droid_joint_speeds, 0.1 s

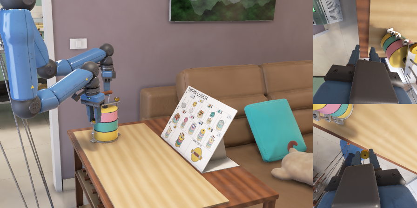R joints -31 -6 116 1 -103 -6, 364 -39 988, 9 8 -99, 60 -80 -1, 27. L joints 11 15 93 0 -108 -22, 517 299 1004, 0 1 -100, -19 -98 0, 32. Torso joints 838. Base. Camera 3 -1484 1539, 39 87 -31, 91 -40 3

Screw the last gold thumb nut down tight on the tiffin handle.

[-0.52, 0.36, -0.08, -0.07, -0.19, 0.00, 0.82, 0.00, 0.00, 0.00, 0.00, 0.00, 0.00, 0.66, 0.000, 0.000, 0.000, 0.00]
